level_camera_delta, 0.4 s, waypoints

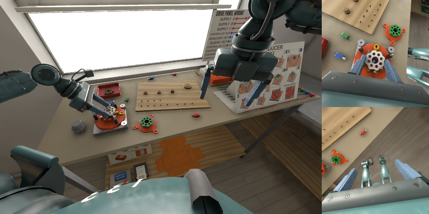R 181 206 260, 0 100 0, 97 0 -26, 110. L -235 343 355, 54 83 15, 29 -1 -96, 54. Base. Camera 425, 0 68 73, 100 0 0

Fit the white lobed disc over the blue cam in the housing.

R500500500 L499505501500500500490 B500500500
